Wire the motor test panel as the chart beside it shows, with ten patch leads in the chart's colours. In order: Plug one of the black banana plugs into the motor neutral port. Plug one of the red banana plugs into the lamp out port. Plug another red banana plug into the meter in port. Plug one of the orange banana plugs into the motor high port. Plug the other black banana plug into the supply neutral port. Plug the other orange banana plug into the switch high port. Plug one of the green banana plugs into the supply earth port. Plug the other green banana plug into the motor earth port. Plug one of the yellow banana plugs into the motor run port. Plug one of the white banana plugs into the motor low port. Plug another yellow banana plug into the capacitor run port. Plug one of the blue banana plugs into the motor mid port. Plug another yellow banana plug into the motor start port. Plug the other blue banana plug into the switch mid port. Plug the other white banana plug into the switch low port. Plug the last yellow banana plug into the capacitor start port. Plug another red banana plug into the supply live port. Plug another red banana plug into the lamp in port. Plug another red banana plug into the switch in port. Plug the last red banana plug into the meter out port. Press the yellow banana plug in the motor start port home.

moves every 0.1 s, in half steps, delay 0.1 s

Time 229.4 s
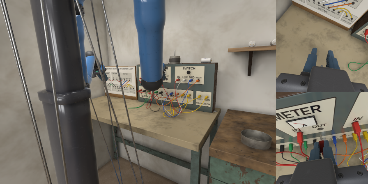C513 R544546524540575553580500440012e514532418 L433544544522575563594500467027e424540437

hold
R498500499
hold
hold
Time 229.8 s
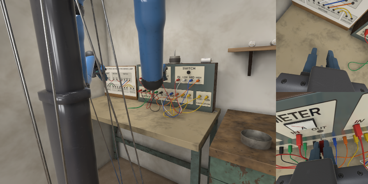C513 R545547524539575554581500441012e514531419 L433544544522575563594500467027e424540437

hold
R503500503503502499500
R506500508
R509498511
R514498515
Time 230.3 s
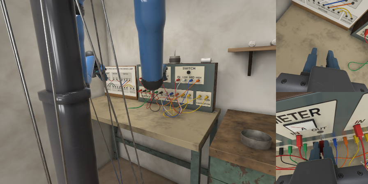C513 R545547525540574554580500440012e514531419 L433544544522575563594500467027e424540437

R514500517
R513500519
R513500519
R515500519
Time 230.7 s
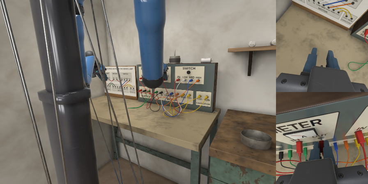C513 R548547529540574554580500440012e515529422 L433544544522574563594500467027e424540437

R518500523
R517500524
hold
R515500519
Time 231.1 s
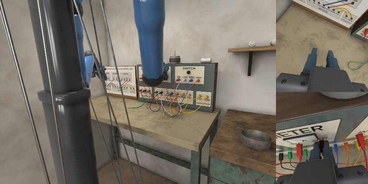C513 R549547530540575553580500440012e516528425 L433544543522574563594500467027e424540437

R507500511
R500500500
R498500499
R500500500
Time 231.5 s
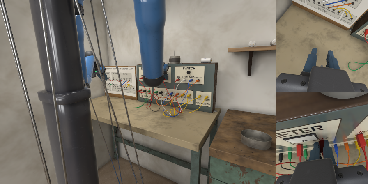C513 R549547530540574553580500440012e516529424 L433544544522575563594500467027e424540437

hold
hold
R500500500500500500515
hold
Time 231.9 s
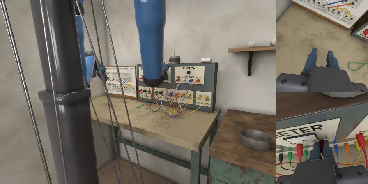C513 R549547530540574554580500440012e516529423 L433544544522574563594500467027e424540437

hold
hold
hold
hold
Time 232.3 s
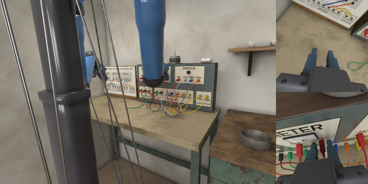C513 R549547530540574554580500440027e516529423 L433544544522575563594500467027e424540437

R500498500
R495490494
R488480484
R475466467
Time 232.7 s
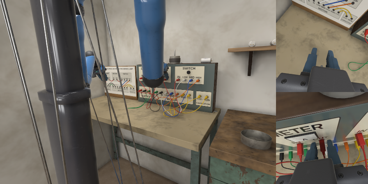C513 R548545529540574554580500440027e515529423 L433544544522575563594500467027e424540437

R464454449500498500503
R459460426500494500500
R460476408500486500510
R478500397500472500500
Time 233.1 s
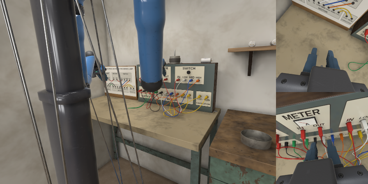C513 R540537516538574556582500443029e513533416 L433544544522575563594500467027e424540437

R501522391500460500509
R514534389500454500500
R516538390500452500508
R514538395500454500500
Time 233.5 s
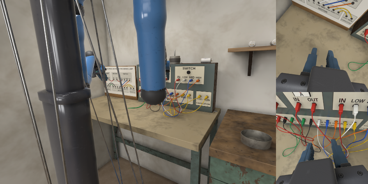C513 R540542491519574565596500471052e512539391 L433544544522575563594500467027e424540437

R513534406500458500503
R508524429501468498500
R504514455501480498500
R502508480500490500500
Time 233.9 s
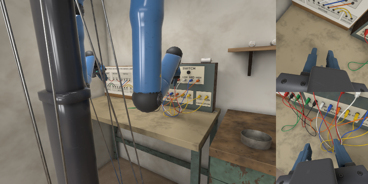C513 R543548473501573568600500499056e505539372 L433544544522574563594500467027e424540437

hold
hold
hold
R511504499500506500497
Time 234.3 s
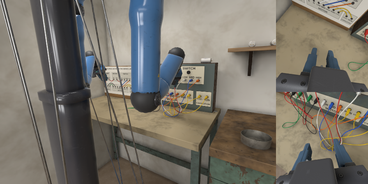C513 R543549471499573568600500502056e504539371 L433544544522575563594500467027e424540437

R523510499503514499489
R542516499504526499500
R558520497506538500479
R568526497507544498500
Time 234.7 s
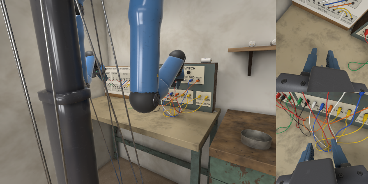C513 R550552471509572569599500487038e503539370 L433544544522575563594500467027e424540437

R574528498508546496491
R578530504508548496500
R580532513508546496496
R574532530506536495500
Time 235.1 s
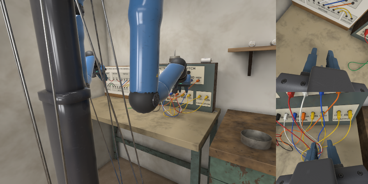C513 R567558472535567565588500453022e502539369 L433544544522574563594500467027e424540437

R567532547505522497500
R555528557503512499500
R541524561
R524518562
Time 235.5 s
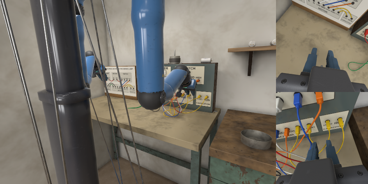C513 R581565482545565561580500440022e509540379 L433544544522575563594500467027e424540437

R510512560
R493508554
R483504547
R490508539
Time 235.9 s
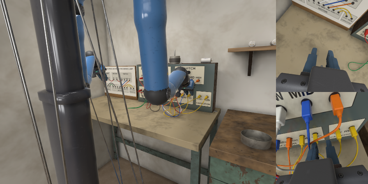C513 R582568495545565561580500440022e515539389 L433544544522575563594500467027e424540437

R500514532
R509518526
R512518521
R510512514
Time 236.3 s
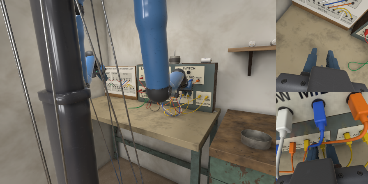C513 R582571502545565561580500440022e518538395 L433544544522574563594500467027e424539437

R506508508
hold
hold
hold
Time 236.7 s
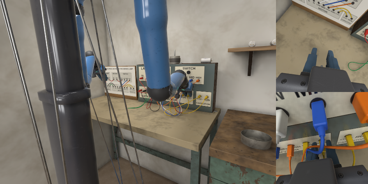C513 R583573503545565561580500440022e519538397 L433544544522575563594500467027e424540437

R500500500500500500478
hold
hold
hold
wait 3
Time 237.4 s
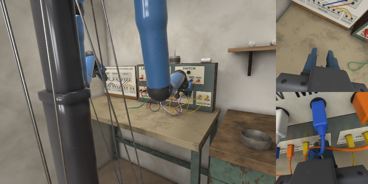C513 R583573503545565561580500440012e519538397 L433544544522575563594500467027e424540437

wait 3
R506500508
R512500514
R517500520
R519500525501500498500
hold
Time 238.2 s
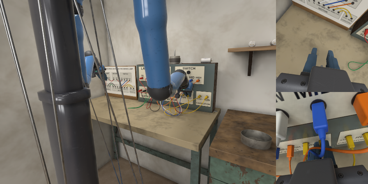C513 R583573504545566561580500441012e520537398 L433544543522574563594500467027e424539437

R517500520
R509500511
R502500501
R500500500
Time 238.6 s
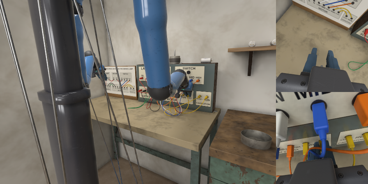C513 R583573504545566560580500441012e520538398 L433544543522574563594500467027e424540437

hold
hold
R501498503503500499515
hold
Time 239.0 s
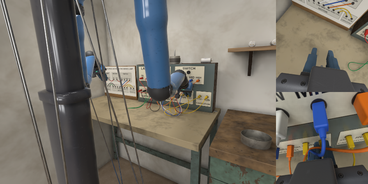C513 R583573504545565561580500441012e519538398 L433544544522574563594500467027e424540437

R501498503500500500500
hold
R499500497
R494492492
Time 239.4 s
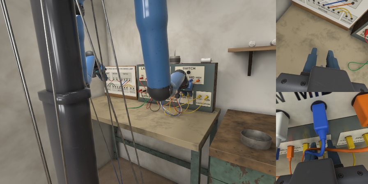C513 R584573504545565561580500440027e519538398 L433544544522575563594500467027e424540437

R488482486
R476466469
R463454451500500500503
R450454432499500502500
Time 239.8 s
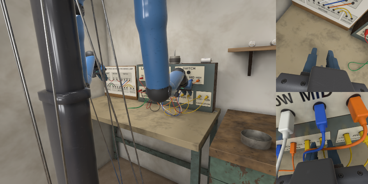C513 R580567498545565561580500440027e515539390 L433544544522575563594500467027e424540437

R441462414497500503514
R439472403494498505500
R440482399492496506511
R444488400489496507500
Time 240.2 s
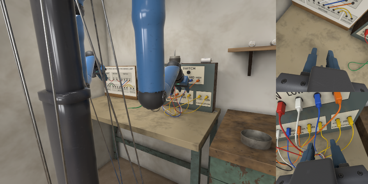C513 R568560482544567560581500441041e508540377 L433544544522575563594500467027e424540437

R448490408489498507505
R461494431492498506500
R476496457494498505500
R488498477
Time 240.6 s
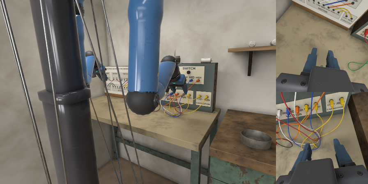C513 R557557462539573556582500443057e500537361 L433544544522574563594500467027e424540437

hold
hold
hold
hold
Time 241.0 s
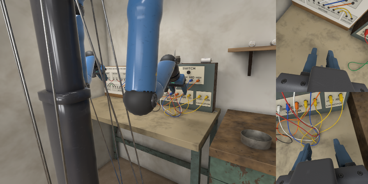C513 R556557460538574555582500443057e499536359 L433544544522575563594500467027e424540437

R500500500
hold
hold
hold
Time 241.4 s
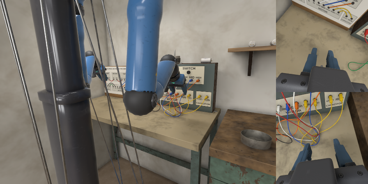C513 R556557460538574555582500443057e499537359 L433544544522575563594500467027e424540437

hold
hold
hold
hold
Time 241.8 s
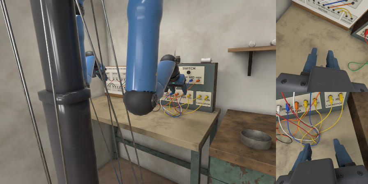C513 R556557460538574555582500443057e499537359 L433544544522575563594500467027e424540437

done
